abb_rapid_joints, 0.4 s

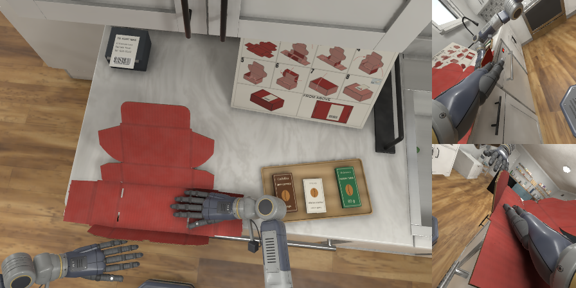R joints 47 54 -70 62 106 -83 -87, 503 -154 864, 0 34 -94, -3 94 34, 33, tips 57 104 74, 27 146 93, 4 157 97, -18 147 94, -40 123 85. L joints 86 48 -101 123 81 -65 -41, 329 97 916, 6 -24 -97, -27 93 -25, 29, tips 55 -104 74, 27 -143 96, 4 -153 102, -18 -145 98, -38 -122 86. Torso joints 578. Base. Camera 381 -195 1990, 30 3 -95, 11 -99 1
T_ROB_R: MoveAbsJ [46.8,53.6,-69.5,62.5,105.9,-82.7,-87.4], vmax, fine, tool0;
T_ROB_R: g_MoveTo 33.0;
T_ROB_R: Set_thumb [56.7,103.6,74.3];
T_ROB_R: Set_index [26.6,146.2,93.4];
T_ROB_R: Set_middle [3.6,156.9,97.5];
T_ROB_R: Set_ring [-18.4,147.1,94.2];
T_ROB_R: Set_little [-39.9,123.2,84.8];
T_ROB_L: MoveAbsJ [86.1,47.7,-100.5,123.5,81.2,-64.6,-41.2], vmax, fine, tool0;
T_ROB_L: g_MoveTo 29.3;
T_ROB_L: Set_thumb [55.2,-103.9,74.0];
T_ROB_L: Set_index [26.9,-143.1,96.4];
T_ROB_L: Set_middle [4.5,-153.4,101.7];
T_ROB_L: Set_ring [-18.0,-144.9,97.6];
T_ROB_L: Set_little [-38.3,-122.0,86.4];
Set_torso [577.9];
Set_base [0.0,0.0,0.0];

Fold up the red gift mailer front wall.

T_ROB_R: MoveAbsJ [46.4,54.1,-70.7,62.6,103.9,-82.2,-86.6], vmax, fine, tool0;
T_ROB_R: g_MoveTo 16.9;
T_ROB_R: Set_thumb [57.8,103.6,74.3];
T_ROB_R: Set_index [27.6,136.0,104.8];
T_ROB_R: Set_middle [5.1,143.8,111.1];
T_ROB_R: Set_ring [-16.9,139.5,103.5];
T_ROB_R: Set_little [-40.2,122.8,85.3];
T_ROB_L: MoveAbsJ [74.1,49.3,-91.2,119.3,76.9,-65.1,-28.6], vmax, fine, tool0;
T_ROB_L: Set_thumb [55.2,-104.0,73.9];
T_ROB_L: Set_index [27.0,-143.6,97.0];
T_ROB_L: Set_ring [-18.1,-144.8,97.6];
T_ROB_L: Set_little [-41.4,-124.2,83.5];
Set_base [0.0,0.1,0.0];
